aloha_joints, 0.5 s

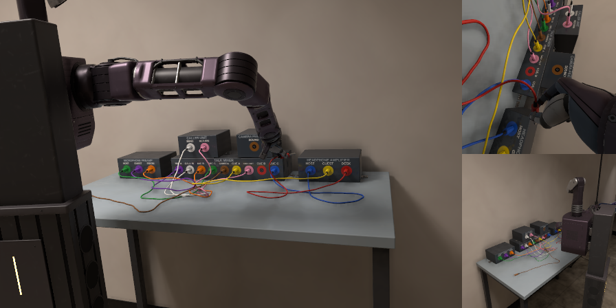R joints 84 106 -115 98 -20 -2 44, 381 -568 109, 46 -62 -63, 80 60 0, 3, tips 13 28 104, 13 49 105, 6 38 53, -9 35 47, -18 35 43. Torso joints 645. Base. Camera -843 -541 363, 98 11 -19, 10 -99 -8
[1.463, 1.845, -2.012, 1.714, -0.349, -0.030, 0.765, 0.04, 0.013, 0.028, 0.104, 0.013, 0.049, 0.105, 0.006, 0.038, 0.053, -0.009, 0.035, 0.047, -0.018, 0.035, 0.043, 0.645, 0.000, 0.000, 0.000]

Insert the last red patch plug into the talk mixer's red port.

[1.579, 1.801, -2.041, 1.638, -0.320, 0.394, 0.528, 0.00, 0.016, 0.051, 0.095, 0.018, 0.027, 0.095, 0.006, 0.038, 0.053, -0.009, 0.036, 0.046, -0.018, 0.035, 0.043, 0.648, 0.000, 0.000, 0.000]
